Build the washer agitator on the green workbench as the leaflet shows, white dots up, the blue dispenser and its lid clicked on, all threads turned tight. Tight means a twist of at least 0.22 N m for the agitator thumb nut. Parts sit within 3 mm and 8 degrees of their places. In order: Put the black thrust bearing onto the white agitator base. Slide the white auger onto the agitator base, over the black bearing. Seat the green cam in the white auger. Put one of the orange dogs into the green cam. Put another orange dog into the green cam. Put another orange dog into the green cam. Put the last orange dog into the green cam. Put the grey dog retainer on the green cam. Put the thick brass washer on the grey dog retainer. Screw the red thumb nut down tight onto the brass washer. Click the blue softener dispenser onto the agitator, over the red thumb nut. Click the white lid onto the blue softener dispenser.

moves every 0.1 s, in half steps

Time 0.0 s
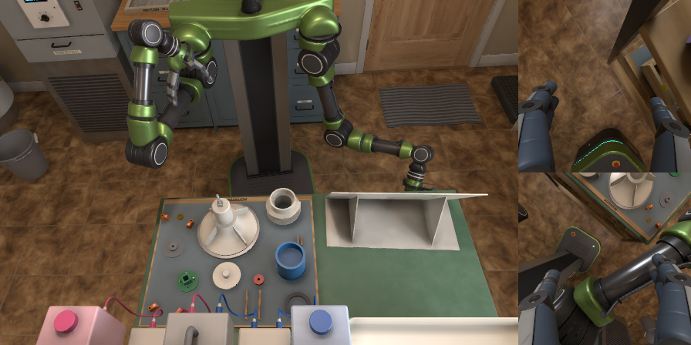C553 R424700488509599486425498434126t500425646i512574647m488574647e390717441 L626850460517597485435500424126t500575645i512426647m488426647e554804525

R499500503 L501498502
L499498513
L497498531
L495498538
hold
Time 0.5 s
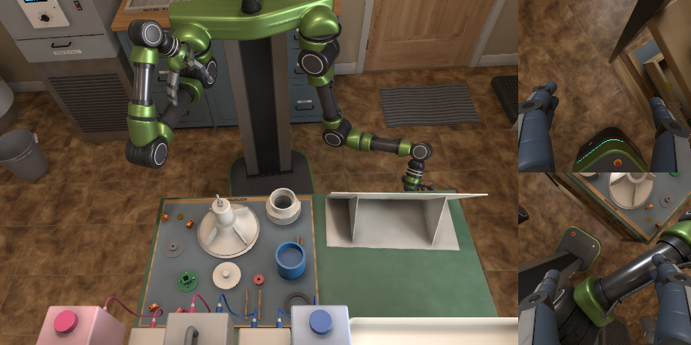C553 R424700488509599486425498434126t500425646i512574647m488574647e390717441 L625850464517597485435500424126t500575645i512426647m488426647e552805527

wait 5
L501498502
hold
hold
L499498503
hold
hold
hold
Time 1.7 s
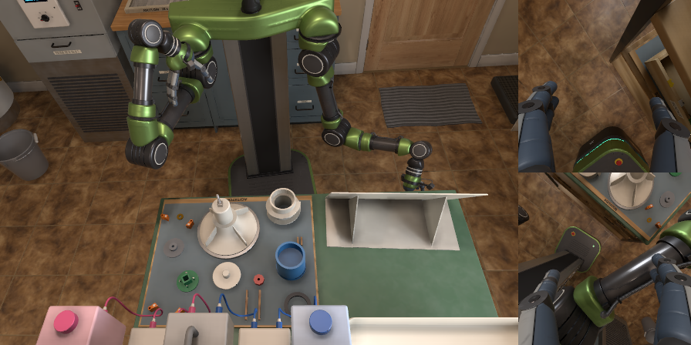C553 R424700488509599486425498434126t500425646i512574647m488574647e390717441 L625849465517597485435500424126t500575645i512426647m488426647e552805527

R499498503
R499492503e502494499 L500492500e500492500
R499480503e502482499 L500478500e500480500
R499464503e502466499 L501462502e500464500
R499448503e502452499 L501448502e500452500
R499436503e502438499 L499436503e502446499
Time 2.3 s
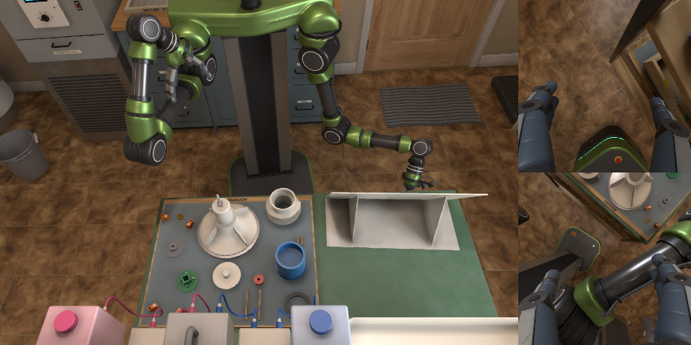C553 R424695488509599486425498434126t500425646i512574647m488574647e390712441 L625845465517597485435500424126t500575645i512426647m488426647e552800527

R499434503e502436499 L498432501e502444499
R499436503e502440499 L498436501e502444499
R499440503e502444499 L500440500e502444499
R499442503e502446499 L501442502e502444499
R499444503e502446499 L501442502e502444499
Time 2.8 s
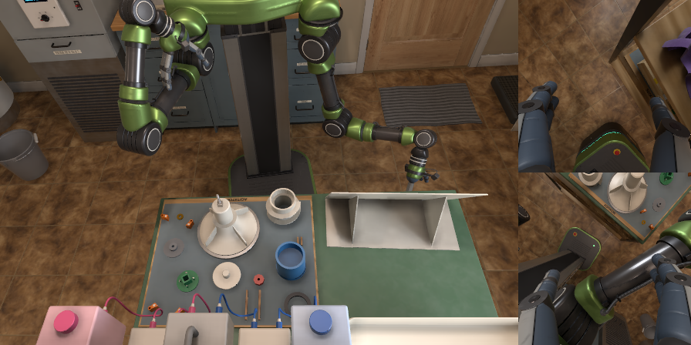C553 R424683488509599486425498434126t500425646i512574647m488574647e390699441 L625832465517597485435500424126t500575645i512426647m488426647e552789527

R499446503e502450499 L501446502e500444500
R499444503e502448499 L500444500e500444500
R499444503e504448499 L498444501e500444500
R499444503e504446499 L498442501e500444500
R499444503e504448499 L499444503e500444500
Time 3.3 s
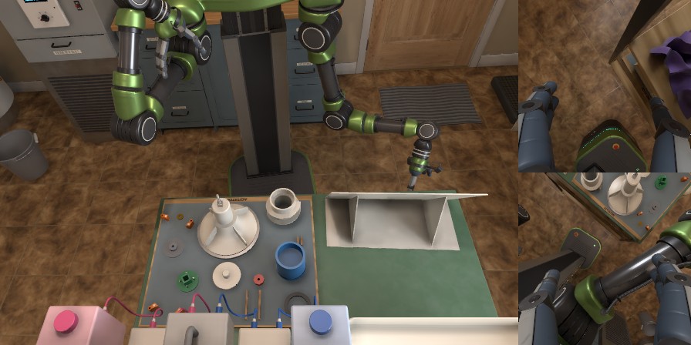C553 R424671488509599487425498434126t500425646i512574647m488574647e390688441 L625821465517597485435500424126t500575645i512426647m488426647e552778527

R499446503e502448499 L501444502e500444500
R499446503e502450499 L501446502e500444500
R499452503e502454499 L501450502e500444500
R499462503e502466499 L499462503e498450501
L499476503e498466501
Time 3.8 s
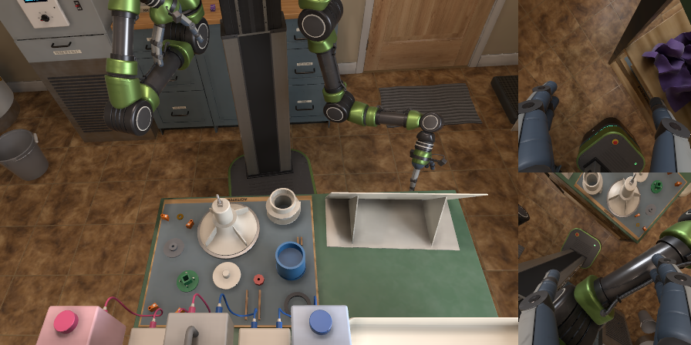C553 R424662488509599486425498434126t500425646i512574647m488574647e390678441 L625811465517597485435500424126t500575645i512426647m488426647e552767527

hold
hold
hold
hold
R509502518514496492500
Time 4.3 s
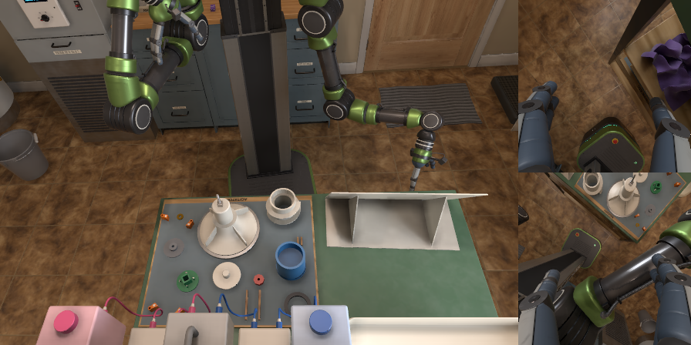C553 R424660488509599487425498434126t500425646i512574647m488574647e390677441 L625810465517597485435500424126t500575645i512426647m488426647e552765528

R517508534533490485500
R528510549555484476500
R533506558575478471500
R533494558587476469500
R528480556592474466500
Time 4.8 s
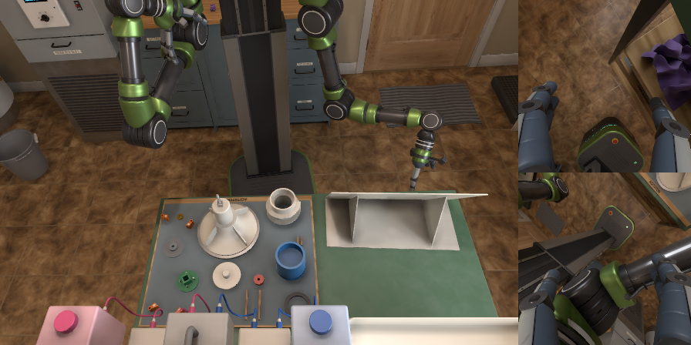C553 R430661499525592531437540433126t500425646i512574647m488574647e396694441 L625809465517597485435500424126t500575645i512426647m488426647e552765528

R521468548595474468500
R513458538595474469500
R505450524597474473500
R498444507598474475500
R493442488598474477500
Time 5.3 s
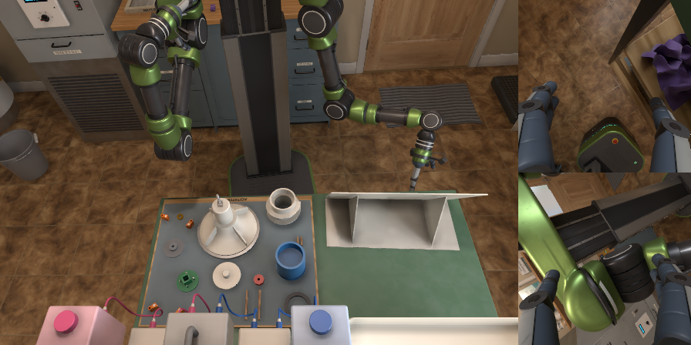C553 R432651505529546584459585467126t500425646i512574647m488574647e408724451 L625809465517597485435500424126t500575645i512426647m488426647e552765528

R491442471596474478500
R488446453597474480500
R486454437598474481500
R486464420599474483500
R487476404599474483500
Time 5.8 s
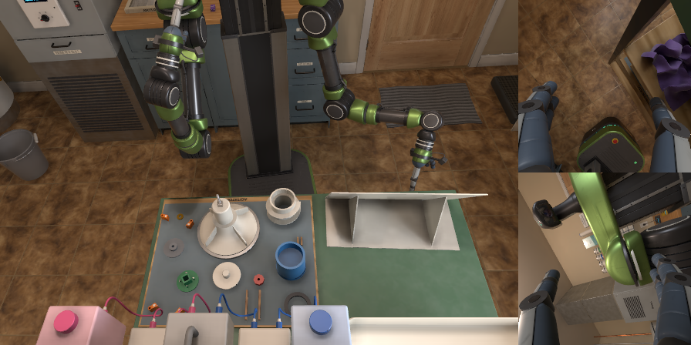C553 R430640494513478597472593525126t500425646i512574647m488574647e418747471 L625809465517597485435500424126t500575645i512426647m488426647e552765528

R490492390599474485500
R494510380600474487500
R500532371601476489500
R504550366599476490500
R509574363600478491500 L498498501
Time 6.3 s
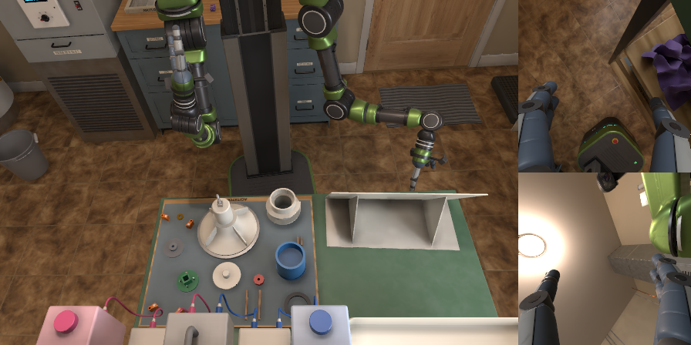C553 R429642468494421561471559575126t500425646i512574647m488574647e423763499 L625809465517597485435500424126t500575645i512426647m488426647e552765528

R513592368598478492500
R516598387586480495500
R515590413569484497500
R510562447544490498500
R505534474
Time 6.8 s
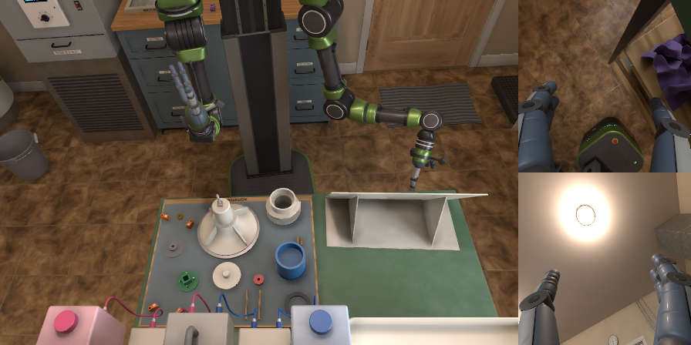C553 R432658448488402515462519591126t500425646i512574647m488574647e422767524 L625809465517597485435500424126t500575645i512426647m488426647e552765527

hold
hold
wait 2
R497498503500500500500
hold
R497500493504502500500
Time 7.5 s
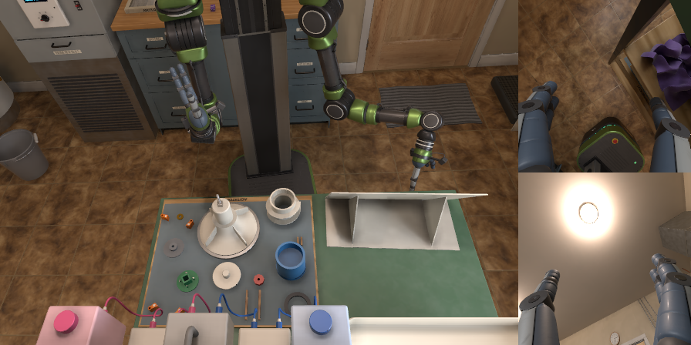C553 R432660446487401511462515591126t500425646i512574647m488574647e422767526 L625809465517597485435500424126t500575645i512426647m488426647e552765527

R496506474515504501500
R494514445532506498500
R491528416547508499500
R489542395559510498500
R489556388566510498500
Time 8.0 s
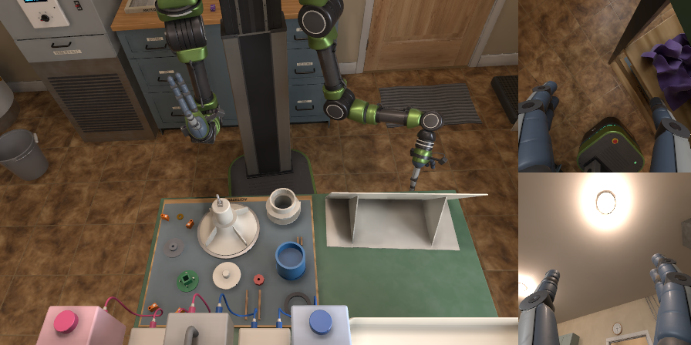C553 R431663434487401490466495594126t500425646i512574647m488574647e422767526 L625809465517597485435500424126t500575645i512426647m488426647e552765527

R487564395564510499500
R488564414558510499500
R490552440543506500500
R493532466526504501500
hold
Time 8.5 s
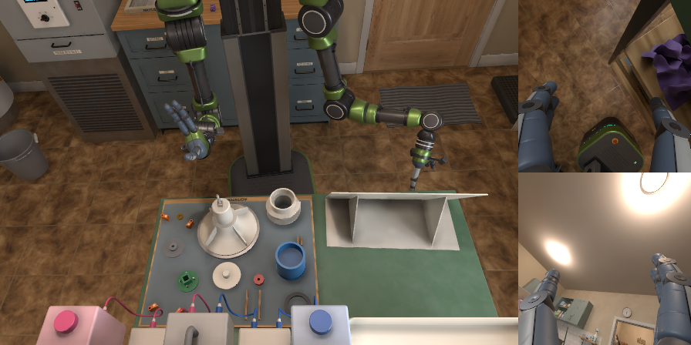C553 R430675416486411457471462588126t500425646i512574647m488574647e422767526 L625809465517597485435500424126t500575645i512426647m488426647e552765527

hold
hold
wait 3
R495498504
hold
R495498504
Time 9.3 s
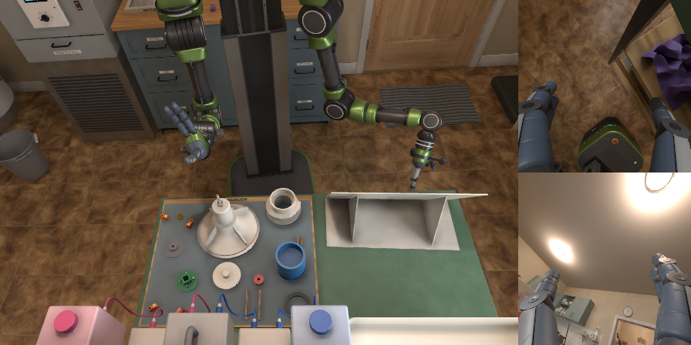C553 R429675416486412455471461587126t500425646i512574647m488574647e422767526 L625809465517597485435500424126t500575645i512426647m488426647e552765527

hold
R497498503
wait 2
Rt500506500i500494500m500494500 L490468506498498488500t500494500i500506500m500506500
Rt500512500i500488500m500488500 L480436514495498476500t500488500i500512500m500512500
Rt500511500i500489500m500489500 L469398520493496464500t500488500i500512500m500512500
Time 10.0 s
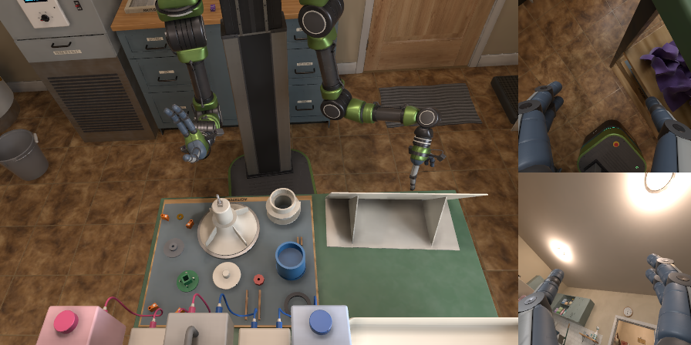C553 R429675416486412455471461587114t500434646i512565647m488565647e422767526 L624804466524596484435504424115t500567646i512435647m488435647e549765529

Rt500511499i500490499m500490499 L461374526490494459500t500489500i500511500m500511500
Rt500511500i500489500m500489500 L458356525489492455500t500489500i500511500m500511500
Rt500511500i500489500m500489500 L459346520489492455500t500496500i500503500m500503500
Rt500512500i500488500m500488500 L466342507487494456500t500482501i500513501m500513501
Rt500511500i500489500m500489500 L475340490485496456500t500498500i500501500m500501500
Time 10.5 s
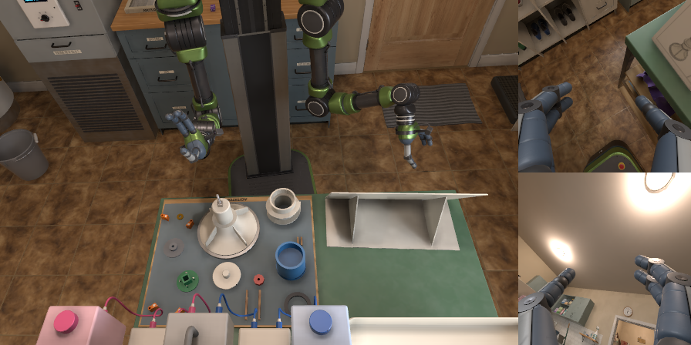C553 R429675416485412455471461587081t500450646i512548647m488548647e422767526 L617775469553582479442517420084t500550647i512449647m488449647e535767536

Rt500511500i500489500m500489500 L486344469484498459500t500485499i500512500m500512500
Rt500512500i500488500m500488500 L496348450483498462500t500505499i500498499m500498499
Rt500512500i500488500m500488500 L506354433483500466500
Rt500512500i500488500m500488500 L515358421481500469500
Rt500501500i500499500m500499500 L517362416480500471500
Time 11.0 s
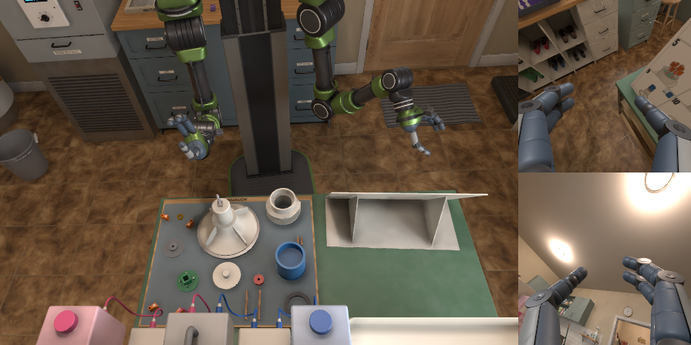C553 R429675416486412455471461587047t500468646i512532647m488532647e422767526 L618745458571564471448521417087t500553646i512449647m488449647e541767530

Rt500511497i500492498m500492498 L518364414479498474500
Rt500504500i500496500m500496500 L518364414478496476500
Rt500505500i500495500m500495500 L516364414479496478500
Rt500507499i500494499m500494499 L501366414478498481500
Rt500521493i500483496m500483496 L479372414478500483500
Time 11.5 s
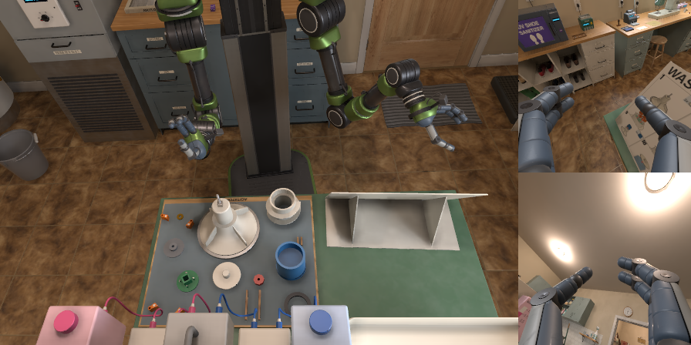C553 R429675416486412455471461587032t500476644i512525646m488525646e422767526 L621717440581547465453517414088t500553646i512448647m488448647e554761512

Rt500499500i500499500m500499500 L436394424480502486500
L395420440481500490500
Ri500508502m500508502 L362454459483500494500
L344478473484500498500
Rt500498501 L336496482486502501500
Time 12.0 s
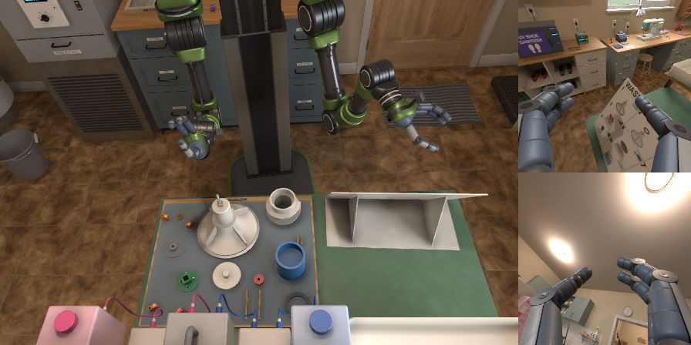C553 R429675416485412455471461587035t500473645i512525646m488525646e422767526 L599705428583539460453509412088t500553646i512448647m488448647e548759502

L337504484488502502500
L339506477491504504500
L344508462
L351512442
L360514421503498501500
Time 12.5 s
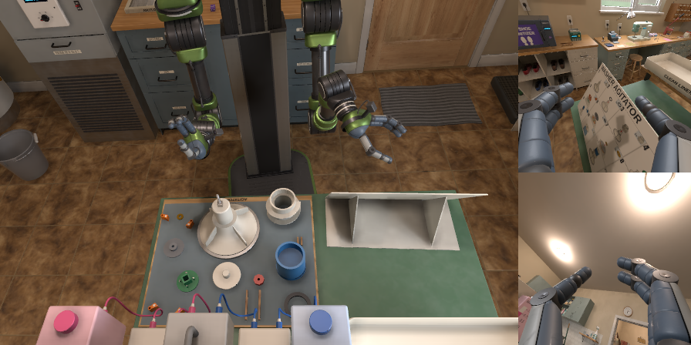C553 R429675416485412455471461587036t500473646i512526646m488526646e422767526 L567707421582538457452504412088t500553646i512448647m488448647e532760503

L378516408506494498500
L397514400509490496500
L418514405510488494500
L437512419510488494500
L460506447509492495500
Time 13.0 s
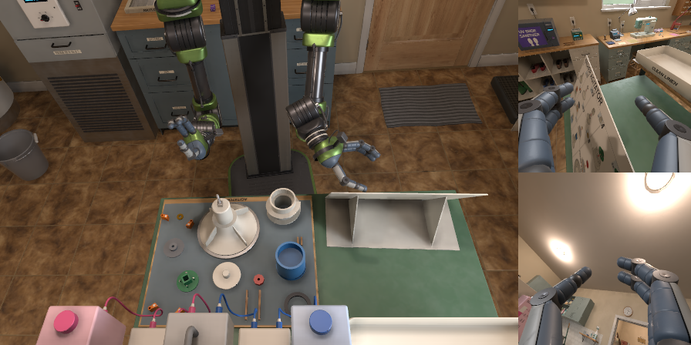C553 R429675416485412455471461587036t500473646i512526646m488526646e422767526 L549710402586538466459511409088t500553646i512448647m488448647e521754491

L479502474
hold
hold
hold
hold
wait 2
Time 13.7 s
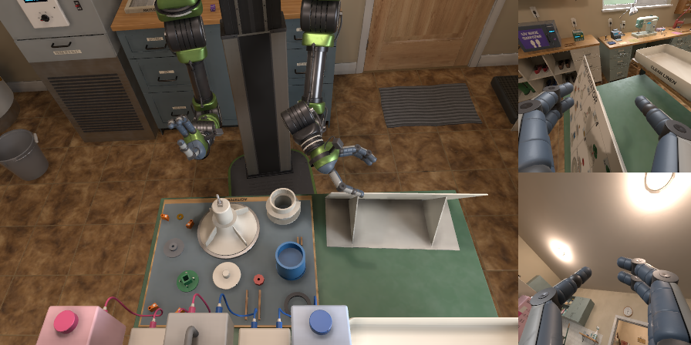C553 R429675416485412455471461587036t500473646i512526646m488526646e422767526 L547710400587538467460513409088t500553646i512448647m488448647e519752489

R503498503
L503500503
hold
hold
R501500502 L501498502
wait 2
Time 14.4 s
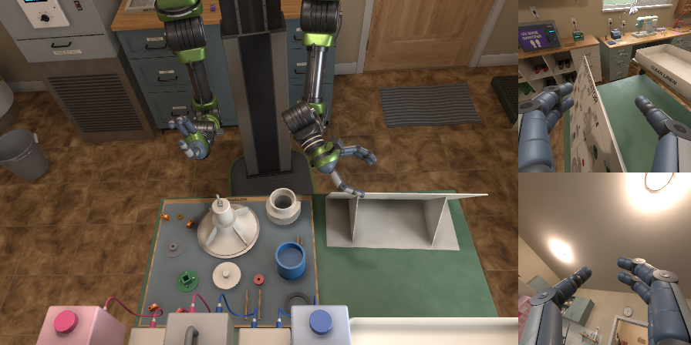C553 R429675416486412455471461587036t500473646i512526646m488526646e422767526 L547710400587538467460513409088t500553646i512448647m488448647e519753489

B502497499
B507489498
B515477495
B522465493
B527455491
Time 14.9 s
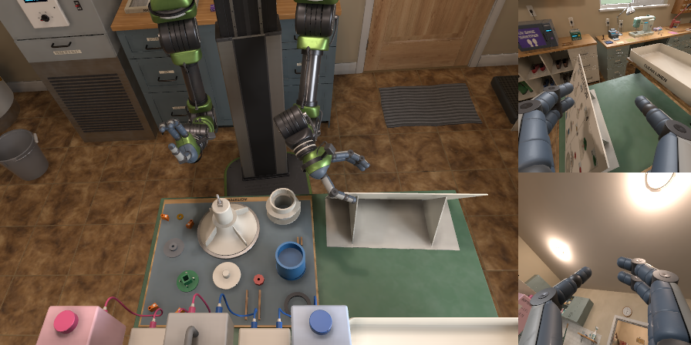C553 R421675411485412456473461588036t500473646i512526646m488526646e413767520 L539710394586538466458512410088t500553646i512448647m488448647e510752482

B531449490
B533447489
B532448489
B528453490
B524461492
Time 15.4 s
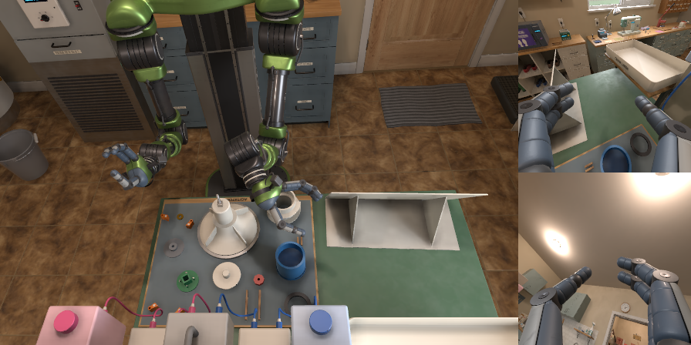C553 R388676394483412456476460589036t500473646i512526646m488526646e386767505 L505710372585538463455513412088t500553646i512448647m488448647e482753463

B518471494
R508496505500500500500 B511483496
R510496505
hold
hold
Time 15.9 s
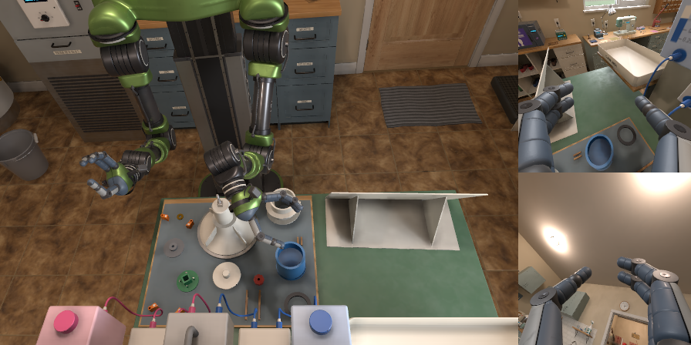C553 R378675390483412456477461589036t500473646i512526646m488526646e378768500 L495710366584538462454513412088t500553646i512448647m488448647e473753457

hold
hold
hold
hold
hold
